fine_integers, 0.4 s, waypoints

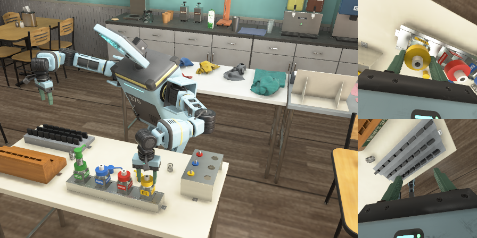R 531 -302 252, 0 0 -100, 1 -100 0, 75. L 512 489 139, 0 0 -100, 55 -83 0, 55. Base. Camera 1230 1304 1049, -65 -58 -49, -68 74 3
53062,-30232,25212,-31414,-158,-76,7453,51153,48916,13896,-30062,-9087,-6,5511,0,0,0

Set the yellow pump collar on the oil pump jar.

53081,-30234,25168,-31415,-159,-67,7453,51151,48919,13895,-31397,865,8,6711,9,31,3
